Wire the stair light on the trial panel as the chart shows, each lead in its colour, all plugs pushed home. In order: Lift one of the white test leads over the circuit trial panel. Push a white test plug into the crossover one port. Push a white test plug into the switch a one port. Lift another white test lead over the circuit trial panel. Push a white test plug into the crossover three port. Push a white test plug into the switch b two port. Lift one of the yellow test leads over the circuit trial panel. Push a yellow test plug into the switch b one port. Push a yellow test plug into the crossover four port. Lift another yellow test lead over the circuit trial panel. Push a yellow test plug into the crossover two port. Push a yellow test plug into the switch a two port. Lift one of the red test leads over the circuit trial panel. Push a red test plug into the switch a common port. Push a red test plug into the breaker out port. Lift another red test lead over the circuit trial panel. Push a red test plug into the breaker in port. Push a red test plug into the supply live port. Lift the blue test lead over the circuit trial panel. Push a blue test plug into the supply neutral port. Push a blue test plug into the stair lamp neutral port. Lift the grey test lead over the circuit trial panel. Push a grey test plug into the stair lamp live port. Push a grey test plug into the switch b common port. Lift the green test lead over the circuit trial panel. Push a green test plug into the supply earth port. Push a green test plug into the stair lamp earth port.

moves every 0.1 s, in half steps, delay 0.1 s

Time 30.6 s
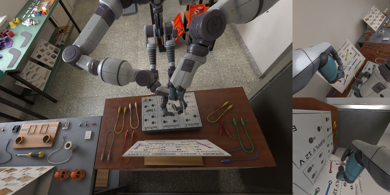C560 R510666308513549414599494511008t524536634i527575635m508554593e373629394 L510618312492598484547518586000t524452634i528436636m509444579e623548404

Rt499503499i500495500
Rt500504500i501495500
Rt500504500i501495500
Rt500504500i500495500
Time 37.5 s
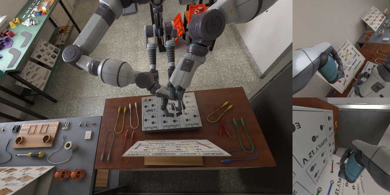C560 R509669308513550414599494512000t521543633i527567636m509556578e373628394 L509618312492598484547518586000t524452634i528436636m509444579e622548404

Rt503509496i502491494m500500501
R500500500
Ri502490494
Rt501505498i501495497
Rt500500501i500500501m500500499
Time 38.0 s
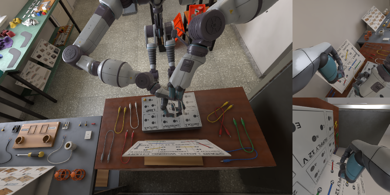C560 R509669308513550414599494512000t521543633i527567636m509556579e373628394 L509618312492598484547518586000t524452634i528436636m509444579e622548404

R500500500t500499500i500501500
hold
Rt501499499i500501499
Rt501499500
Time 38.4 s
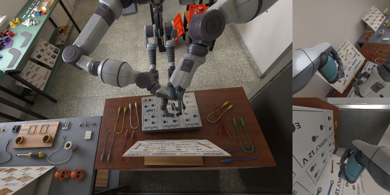C560 R509669308513550414599494512001t520541633i527569637m509556578e373628394 L509618312492598484547518586000t524452634i528436636m509444579e622548404

Rt501495500i499505499m500500501
Rt502491500i498512499m500499507
Rt502490502i498513499m500497509
Rt502490502i499512500m500498509
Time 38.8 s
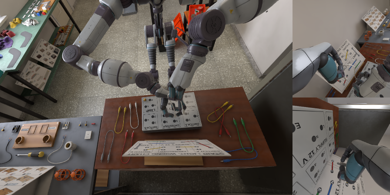C560 R509669308513550414599494512009t522536633i527575636m509556580e373628394 L509618312492598484547518586000t524452634i528436636m509444579e622548404

Rt501491502i499510500m500500507
Rt500492502i499508500m500501506
Rt500496501
Rt501499499
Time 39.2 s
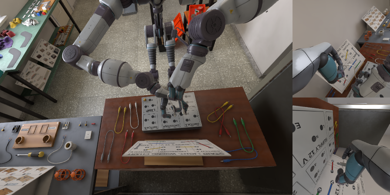C560 R509669308513550414599494512027t523524636i525589635m509554591e373628394 L509618312492598484547518586000t524452634i528436636m509444579e622548404

Rt501501497
Rt501502498
hold
hold
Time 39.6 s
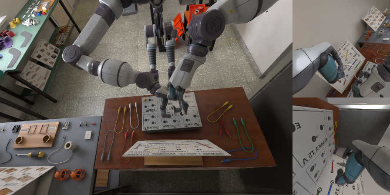C560 R509669308513550414599494512028t524524634i525591635m509554593e373628394 L509618312492598484547518586000t524452634i528436636m509444579e622548404

R498500508
R496500522
R489496538
R477490547
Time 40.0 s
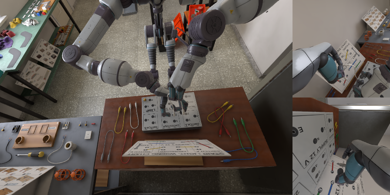C560 R509669311513550414599494512027t524525634i525591635m509554593e372629395 L509618312492598484547518586000t524452634i528436636m509444579e622548404

R467482547
R461478545
R457476541
R457476539
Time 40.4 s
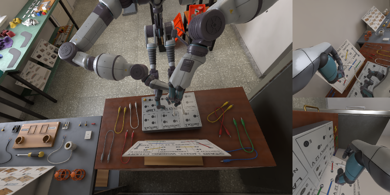C560 R502665320513550414599494512027t524525634i525591635m509554593e365628401 L509618312492598484547518586000t524452634i528436636m509444579e622548404

R457476539e457472535
R457476539498500502500e457472537
R461478535e463476535
R471482527
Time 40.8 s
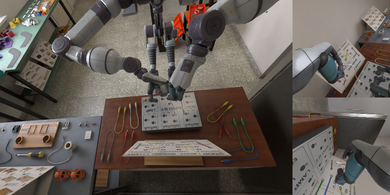C560 R493660328513549414599495512027t524525634i525591635m509554593e355623409 L509618312492598484547518586000t524452634i528436636m509444579e623549404

R484490516
R494496506
hold
hold
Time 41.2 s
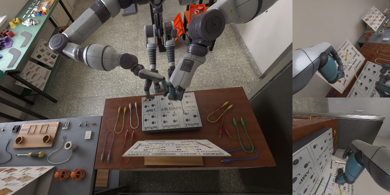C560 R490658332513549414599495512027t524525634i525591635m509554593e351620413 L509618312492598484547518586000t524452634i528436636m509444579e623548404

hold
hold
R512506488t500504500i501496500
R527512475t500506500i501495500
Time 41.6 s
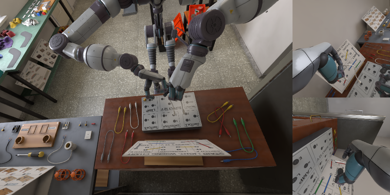C560 R490658331513549414599495512027t524525634i525591635m509554593e351620413 L509618312492598484547518586000t524452634i528436636m509444579e622548404

R541518461i501495500
R547522453i500495500
R551522451i500495500
R551522451498502498500t499502500i500495500
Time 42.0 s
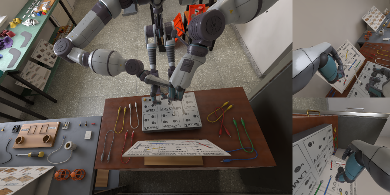C560 R498662323513549414599495512018t525531634i525584635m509554593e359624406 L509618312492598484547518586000t524452634i528436636m509444579e622548404

R547518449t500503500i501495500
R539516447t500503500i501495500
R523506451t500503499i501495500
R511502464t500504499i500495500
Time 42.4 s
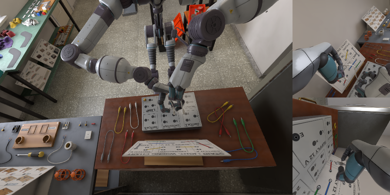C560 R507665312512549414599495511012t524534634i527578635m509554593e369629397 L509618312492598484547518586000t524452634i528436636m509444579e622548404

R502498482i500495500
Rt500503500i501495500
R498500500t500503500i501495500
Rt500504500i501495500
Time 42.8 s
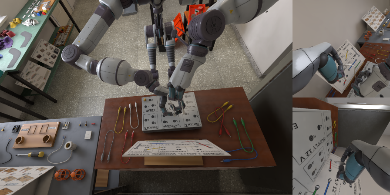C560 R508665309512549413599494511005t524538633i527572635m509554593e372628395 L509618312492598484547518586000t524452634i528436636m509444579e622548404

Rt500504500i500495500
Rt500501500i500499500
Rt501507497i501493496m500500498
Rt502514494i503487493m500499496
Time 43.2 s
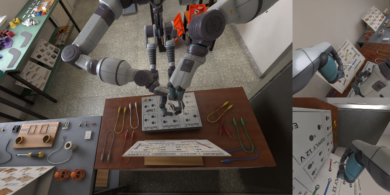C560 R508665308512549413599494511001t524540634i527569636m509554593e372628395 L509618312492598484547518586000t524452634i528436636m509444579e622548404

Rt502518492i503484490
Rm500500496
Ri500484491m500500496
Rt503517492m500500496
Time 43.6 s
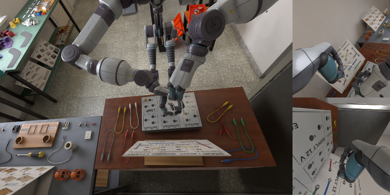C560 R508665308512548413599494511000t523542633i529567635m509554587e372628395 L509618312492598484547518586000t524452634i528436636m509444579e622548404

Rm500500496
hold
R500504500t503517491i502485490m500500496 L500504500
R502520494502498492500 L500534494
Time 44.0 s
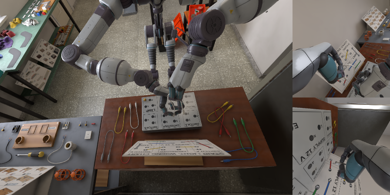C560 R508665308512548413599494511000t523542634i529566636m509554583e372628395 L509618312492598484547518586000t524452634i528436636m509444579e622548404

R506538488504498484500 L500566488
R504552488504500484500m500501498e506550516 L500584482
R504552494502500490500 L500578480
R502534500 L502550490
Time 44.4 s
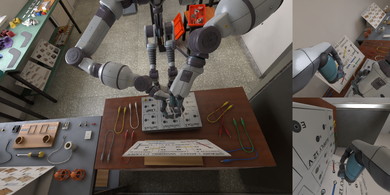C560 R509673307517550415598486511000t523542633i528566635m509555579e372635397 L509631309492598484547518587000t524452634i528436636m509444579e622553401

L500518500
hold
hold
L500502500
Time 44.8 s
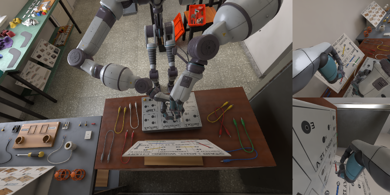C560 R509676307518549415598485512000t523542633i528566635m509555579e373638398 L510635309492598484547518586000t524452634i528436636m509444579e621556399

hold
R500500496 L500502496
R500500496 L500502496
hold
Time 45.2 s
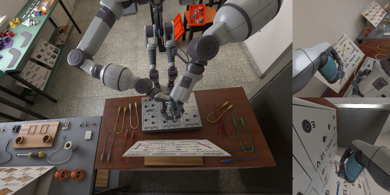C560 R509676306518549415598485512000t523542633i528566635m509555579e373638398 L510636308492598484547518586000t524452634i528436636m509444579e621556399

L500502498
hold
hold
hold
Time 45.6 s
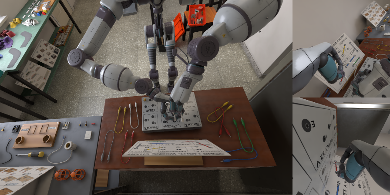C560 R509676306518549415598485512000t523542633i528566635m509555579e373638398 L510636308492598484547518586000t524452634i528436636m509444579e621556398

R500502502
R498506504
R498510504
R500512502
R502512500
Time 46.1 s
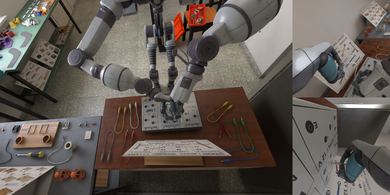C560 R509677307518549415598485512000t523542633i528566635m509555579e373639399 L510636308492598484547518586000t524452634i528436636m509444579e621556398

R500510500
R500506500
hold
hold
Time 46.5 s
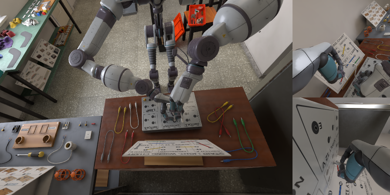C560 R509679307518549415598485512000t523542633i528566635m509555579e373640399 L510636308492598484547518586000t524452634i528436636m509444579e621556398

hold
L500500500
R500502500
R500508500500500502500
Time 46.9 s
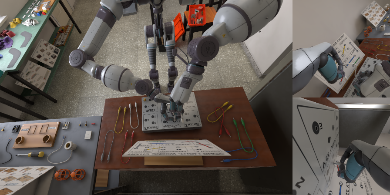C560 R509679307518549415598485512000t523542633i528566635m509555579e373640399 L510636308492598484547518586000t524452634i528436636m509444579e621556398

R500514500502500504500
R500518498502506502500
R500520498500512498500
R500520498500522496500
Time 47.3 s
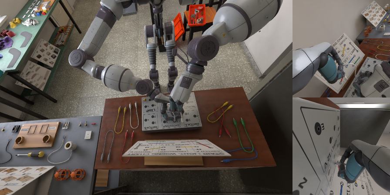C560 R509681307516550415599486510000t522542633i528566635m509555579e374641399 L510636308492598484547518586000t524452634i528436636m509444579e621556398

R500520498500526496500
R498520496500512496500
R496522496500492498500
R496520496500480500500
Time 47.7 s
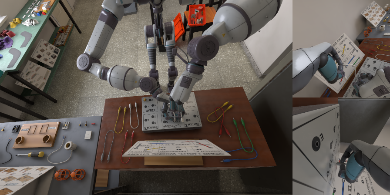C560 R509682307507550414599483498000t521543633i528567635m509555579e377652403 L510636308492598484547518586000t524452634i528436636m509444579e621556398

R494518498500478500500
R496518498500484500500
hold
hold
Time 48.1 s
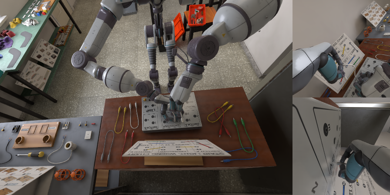C560 R509683307518549415598483511000t521543633i528567635m509555579e374644401 L509636308492598484547518586000t524452634i528436636m509444579e621556398

R498508498500500500500t504512495i502488494m500501500
R500500500t502504498i501496498m500501500
R500498500t500499500i500500499m500499500
R498496504i500501500m500499500
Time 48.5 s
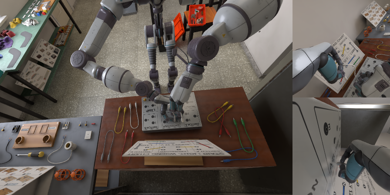C560 R509683307519550415598483512000t521542633i527567635m509556579e373643400 L510636308492598484547518586000t524452634i528436636m509444579e621556398

R494490518i500501500
R491482538t500499500i500501500
R487468556t500497500i500502499 L500500506
R484456568498500498500t501494500i499508500m500500505 L502502514
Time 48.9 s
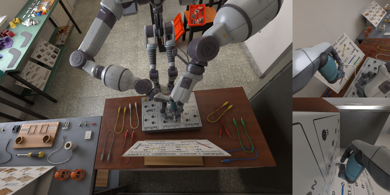C560 R508681311519550415598483512000t521541633i527569636m509555579e371643402 L510636308491598484547518586000t524452634i528436636m509444579e621556398

R486448568494500496500t502491502i498512500m500500507 L504502522
R491444566490500494500t502490502i498513500m500500507 L505502526e518508510
R493442562488502494500t502490501i498512499m500500507 L507502532
R493442556486502492500t501490502i499510500m500500507 L509506538
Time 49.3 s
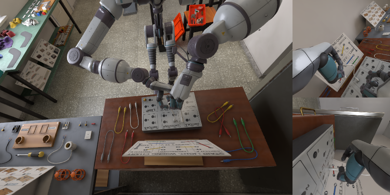C560 R505670325520546413597481512015t522532634i526581635m509555586e364644410 L510636311492598483547519586000t524452634i528436636m509444579e623557400

R495452544486502492500t501494501i499507500 L509504536
R497466532488502494500t501498499 L507504530
R500484516t501501498 L506502522
R500496504 L504504516
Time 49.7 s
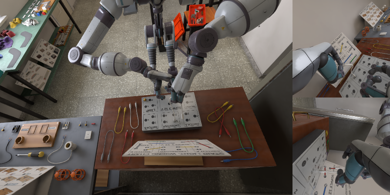C560 R504660334521537410597477513029t524523635i525591635m509554592e361648417 L512637319491598483547519586000t524452634i528436636m509444579e627558403

Rt500501499
hold
hold
hold
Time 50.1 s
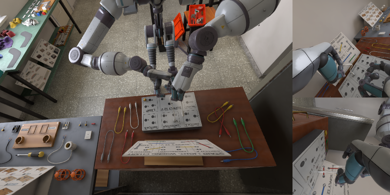C560 R504659335521536409596477513028t524525633i524592635m509555592e361649418 L512637321492598484547518586000t524452634i528436636m509444579e628558404

hold
L500498500
R502500502 L500498502
L500498504
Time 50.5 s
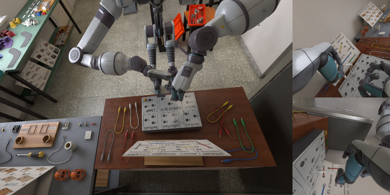C560 R504659335521536409596477513028t524525633i524592635m509555592e361649418 L512637321492598484547518586000t524452634i528436636m509444579e628558404

R500500502
hold
hold
hold
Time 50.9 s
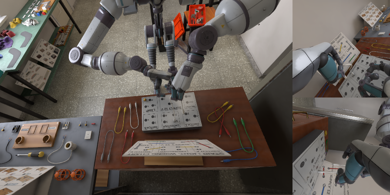C560 R504659335521536409596477513028t524525633i524592635m509555592e361649418 L512637321492598484547518586000t524452634i528436636m509444579e628557404

hold
hold
R514504482500504502500t500502500i500498500
R533508463498510504500t500505500i501495500
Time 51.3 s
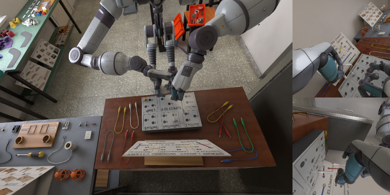C560 R504659335521536409596477513028t524525633i524592635m509555592e361649418 L512637321492598484547518586000t524452634i528436636m509444579e628557404

R549512443498516508500t500505500e571530444
R558516431498520510500t500504500i501495500e585530436
R558512423498520508500i500495500
R552510425498518508500t500502500i500495500
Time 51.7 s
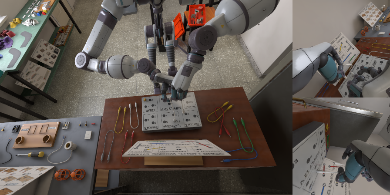C560 R512661324510536407598482504020t524530633i525586635m509555592e374654408 L512637321492598484547518587000t524452634i528436636m509444579e628557404

R529502437t500502500i501495500
R511498454500504502500t500503500i501495500
R499496474500502500500t500503500i501495500
Rt500503500i500495500
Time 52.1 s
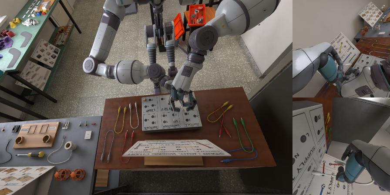C560 R519662311501535406599485496014t524533633i526580635m509555592e386657400 L513637321492598484547518587000t524452634i528436636m509444579e628557404

Rt500503500i500495500
Rt499503499i500495500
R500500500t500504499i501495500
Rt500504500i501495500
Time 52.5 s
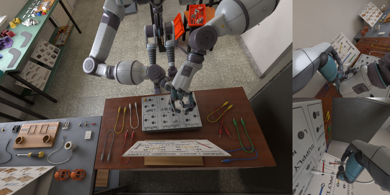C560 R519662310501535406599485495007t525537633i527574635m509555592e386656399 L512637321492598484547518586000t524452634i528436636m509444579e628557404

Rt500504500i501495500
Rt499504500i500495500
Rt500503499i500497499
Rt501510496i502491495m500500497
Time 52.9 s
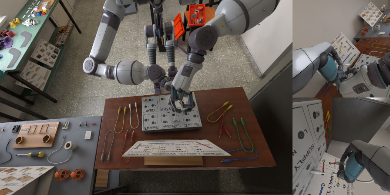C560 R519662310501535406599485495001t524540634i527569636m509555592e386656399 L512637321492598484547518586000t524452634i528436636m509444579e628557404

Rt502517492i503485491m500499496
Rt502518492i503484490m500500496
Rm500500496
Rm500500496
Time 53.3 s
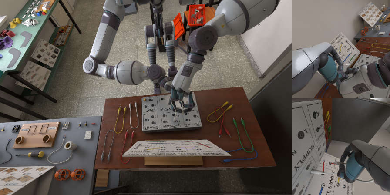C560 R519662310501535406599485495000t524542633i529567635m509554589e386656399 L512637321492598484547518586000t524452634i528436636m509444579e628557404

Ri502484491m500500496
Rm500500496
hold
Rt503518491i503484490m500500496
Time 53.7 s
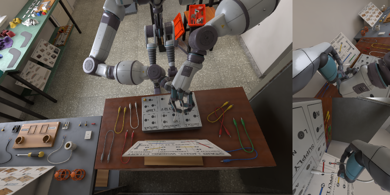C560 R519662310501535406599485495000t523542633i528567636m509554583e386656399 L512637321492598484547518586000t524452634i528436636m509444579e628557404

hold
hold
Rm500501498 Li502508494
Lt501496497i501503496m500501503
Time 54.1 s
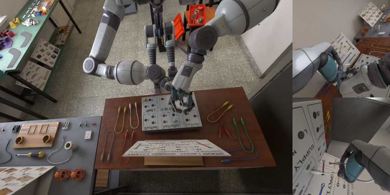C560 R519662310501535406599485495000t523542633i527567636m509554580e386656399 L512637321492598484547518586000t524452634i528436636m509444579e628557404

Lt500504498i499494498m500500507
Lt499509499i497487499m500501512
L500500500t499510501i497487501m500501510
Li499492501m500500507
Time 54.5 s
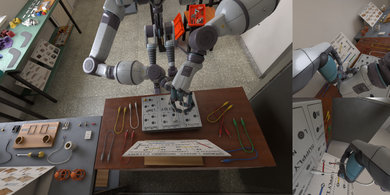C560 R519662310501535406599485495000t523542633i527567636m509555578e386656399 L512637321492598484547518586000t525455632i527430634m509445586e628557404

hold
Lm500500501
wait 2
R502502500 L500496500
R508508496506494498500 L500474500
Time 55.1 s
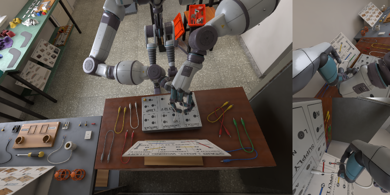C560 R519662310501535406599485495000t523542633i527567636m509555578e386656399 L512637321492598484547518586008t524462633i526422635m509446593e628557404

R516514492512486498500 L506448502
R524522489518478496500 L530434513e525474539
R530532489520476496500 L559438525e551484561
R524540489518480496500 L585454536e568498578
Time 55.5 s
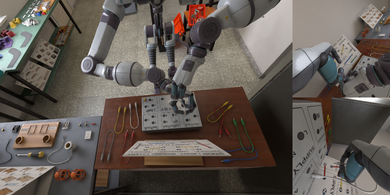C560 R522665309509542410599484503000t523542633i527567636m509555578e386652396 L514628322492598483547518586008t524462633i526422635m509446593e630553408

R518544492514486498500 L597470544e574510586
R508542496508492498500 L599482554e576522592
R502528498 L593486560e576528598
R498518500 L589492566e570540598
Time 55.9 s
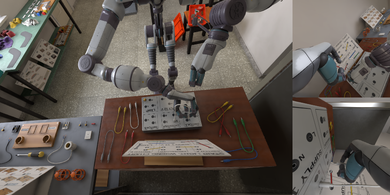C560 R527674307519550415598481511000t523542633i527567636m509555578e386646393 L533621331491598483547519586008t524462633i526422635m509446593e645555426

L586496570e564546599
L586498572e562558603
L584498574
L584498576
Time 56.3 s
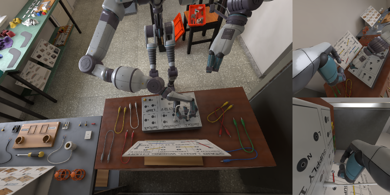C560 R526676307520550416597481512000t523542633i527567636m509555578e386647393 L551619345491598483547519586008t524462633i526422635m509446593e659565448

L584498576
L584498574
L584498574
L584498574
